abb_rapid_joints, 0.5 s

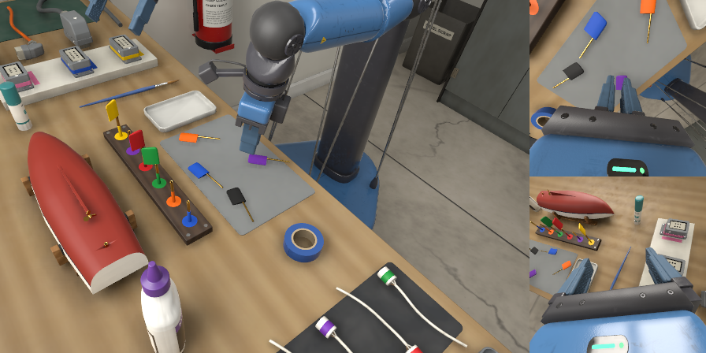R joints 5 0 107 22 -62 152, 590 -183 159, 72 28 -64, 36 -93 0, 94. L joints -1 17 81 9 -98 124, 544 172 59, 1 -15 -99, -85 -52 7, 16. Torso joints 761. Camera 925 551 523, -53 -46 -71, -72 69 8
T_ROB_R: MoveAbsJ [4.7,0.1,107.3,22.2,-62.2,152.2], vmax, fine, tool0;
T_ROB_R: g_MoveTo 94.0;
T_ROB_L: MoveAbsJ [-1.3,17.1,81.4,8.7,-97.7,123.9], vmax, fine, tool0;
T_ROB_L: g_MoveTo 15.7;
Set_torso [760.8];

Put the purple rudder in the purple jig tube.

T_ROB_L: MoveAbsJ [-11.6,23.4,67.0,-16.6,-110.3,137.7], vmax, fine, tool0;
